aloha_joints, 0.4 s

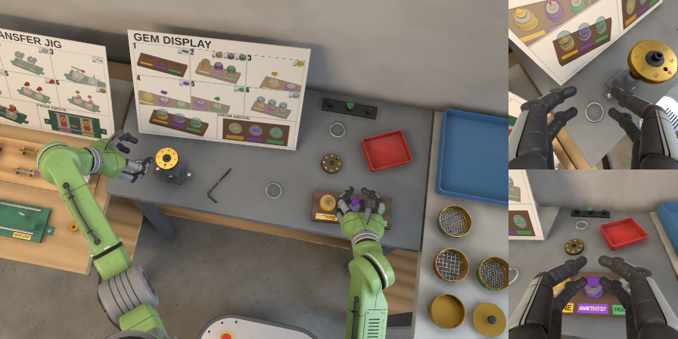R joints -5 -48 65 92 20 -66 106, 536 -145 73, 78 11 -61, 13 -99 -1, 16, tips 18 -16 147, 18 16 146, -18 16 147, -18 -17 147. L joints 41 -3 67 44 78 -124 61, 537 410 71, 43 -36 -82, -64 -77 0, 49, tips 18 32 147, 18 -32 147, -18 -32 147, -18 32 147. Torso joints 663. Base. Camera 176 41 1301, 30 6 -95, 20 -98 0
[0.718, -0.048, 1.162, 0.772, 1.361, -2.168, 1.060, 0.39, 0.018, 0.032, 0.147, 0.018, -0.032, 0.147, -0.018, -0.032, 0.147, -0.018, 0.032, 0.147, -0.096, -0.834, 1.128, 1.600, 0.356, -1.154, 1.845, 0.13, 0.018, -0.016, 0.147, 0.018, 0.016, 0.146, -0.018, 0.016, 0.147, -0.018, -0.017, 0.147, 0.663, 0.000, 0.000, 0.000]

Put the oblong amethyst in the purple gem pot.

[0.718, -0.048, 1.162, 0.771, 1.361, -2.168, 1.060, 0.39, 0.018, 0.032, 0.147, 0.018, -0.033, 0.147, -0.018, -0.033, 0.147, -0.018, 0.033, 0.147, -0.088, -0.826, 1.103, 1.585, 0.364, -1.119, 1.807, 0.12, 0.018, -0.016, 0.147, 0.018, 0.016, 0.147, -0.018, 0.009, 0.144, -0.018, -0.007, 0.144, 0.663, 0.000, 0.000, 0.000]
